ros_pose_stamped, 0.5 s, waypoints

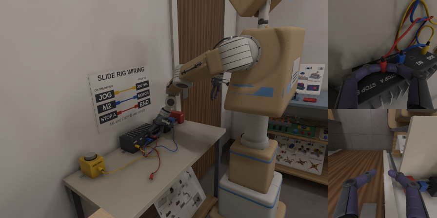R 358 -311 162, 20 0 -98, 0 100 0, 26, tips 0 -21 146, 0 21 146. L 501 186 32, 31 39 -87, -1 91 41, 7, tips 0 14 129, 0 -10 130. Base. Camera -212 934 550, 60 -73 -32, -78 -62 -6
right_pose: {position: {x: 0.3584, y: -0.3108, z: 0.1624}, orientation: {x: 0.000, y: 0.995, z: 0.001, w: 0.101}}
right_gripper: {position: 0.0257}
right_thumb: {thumb_x: 0.0000, thumb_y: -0.0214, thumb_z: 0.1456}
right_index: {index_x: 0.0000, index_y: 0.0209, index_z: 0.1463}
left_pose: {position: {x: 0.5012, y: 0.1857, z: 0.0322}, orientation: {x: 0.030, y: 0.966, z: 0.206, w: 0.155}}
left_gripper: {position: 0.0071}
left_thumb: {thumb_x: 0.0000, thumb_y: 0.0138, thumb_z: 0.1293}
left_index: {index_x: 0.0000, index_y: -0.0099, index_z: 0.1296}
base: {forward: 0.0000, left: 0.0000, turn_left: 0.000}

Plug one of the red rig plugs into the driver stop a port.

right_pose: {position: {x: 0.3606, y: -0.3110, z: 0.1616}, orientation: {x: 0.000, y: 0.995, z: 0.000, w: 0.101}}
right_thumb: {thumb_x: 0.0000, thumb_y: -0.0215, thumb_z: 0.1456}
right_index: {index_x: 0.0000, index_y: 0.0207, index_z: 0.1463}
left_pose: {position: {x: 0.4988, y: 0.1856, z: 0.0325}, orientation: {x: 0.030, y: 0.965, z: 0.206, w: 0.159}}
left_gripper: {position: 0.0000}
left_thumb: {thumb_x: 0.0000, thumb_y: 0.0003, thumb_z: 0.1219}
left_index: {index_x: 0.0000, index_y: 0.0109, index_z: 0.1149}
base: {forward: 0.0003, left: -0.0002, turn_left: 0.000}
